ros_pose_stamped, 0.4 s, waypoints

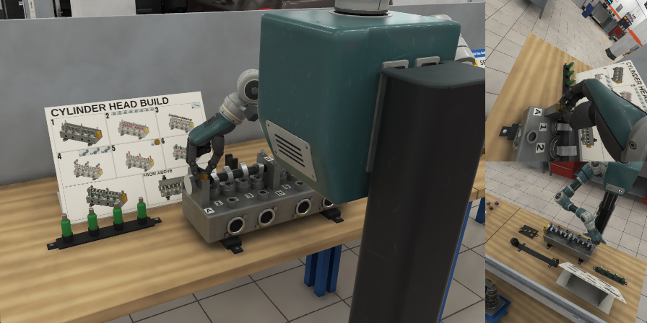R 448 43 174, 1 1 -100, 34 94 1, 2, tips 9 43 122, 25 67 127, 6 53 124, -10 43 56, -22 42 51. Base. Camera -426 442 640, 79 -45 -42, -48 -88 3
pose: {position: {x: 0.4483, y: 0.0431, z: 0.1744}, orientation: {x: 0.170, y: 0.985, z: 0.004, w: 0.002}}
gripper: {position: 0.0020}
thumb: {thumb_x: 0.0095, thumb_y: 0.0431, thumb_z: 0.1219}
index: {index_x: 0.0251, index_y: 0.0667, index_z: 0.1269}
middle: {middle_x: 0.0064, middle_y: 0.0535, middle_z: 0.1237}
ring: {ring_x: -0.0098, ring_y: 0.0428, ring_z: 0.0557}
little: {little_x: -0.0217, little_y: 0.0417, little_z: 0.0507}
base: {forward: 0.0000, left: 0.0000, turn_left: 0.000}

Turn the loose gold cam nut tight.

pose: {position: {x: 0.4466, y: 0.0420, z: 0.1743}, orientation: {x: 0.087, y: 0.996, z: 0.003, w: 0.002}}
gripper: {position: 0.0104}
thumb: {thumb_x: 0.0104, thumb_y: 0.0349, thumb_z: 0.1219}
index: {index_x: 0.0248, index_y: 0.0710, index_z: 0.1256}
middle: {middle_x: 0.0063, middle_y: 0.0618, middle_z: 0.1236}
ring: {ring_x: -0.0099, ring_y: 0.0424, ring_z: 0.0576}
little: {little_x: -0.0215, little_y: 0.0412, little_z: 0.0521}
